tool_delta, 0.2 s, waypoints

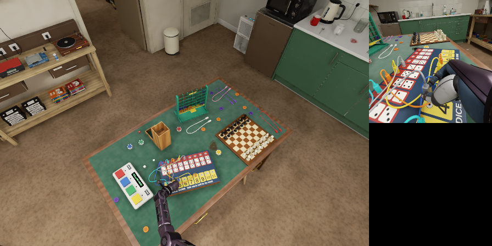R -75 1378 522, -14 71 69, 98 -2 22, 3, tips 13 27 104, 14 48 106, 5 37 55, -8 35 49, -19 34 44. Base. Camera 1472, 0 81 59, 100 0 0

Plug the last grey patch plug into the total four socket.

R490500510500499500497t501506498i501495498m500500500r500500500l500500500 B500500500
